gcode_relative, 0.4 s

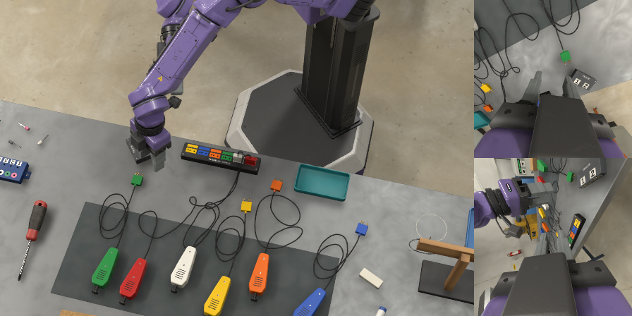R 502 148 158, 44 78 -44, -8 -45 -89, 20. L 636 257 101, 14 8 -99, 19 -98 -5, 44. Camera 908 1184 1755, -24 -43 -87, -86 51 -2

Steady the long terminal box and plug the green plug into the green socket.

T2 G91 G1 X27.3 Y-3.4 Z-36.8 A-0.9 B-4.0 C23.9 S44.2
